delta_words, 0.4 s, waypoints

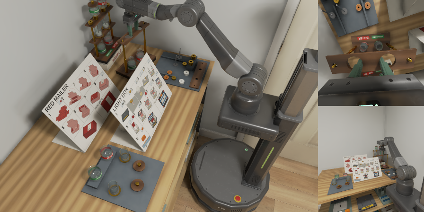R -148 903 1336, 1 100 0, -54 1 -84, 47. Base. Camera 1165, 0 76 65, 100 0 0

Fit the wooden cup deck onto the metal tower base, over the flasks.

R down 9 away 1 close 10
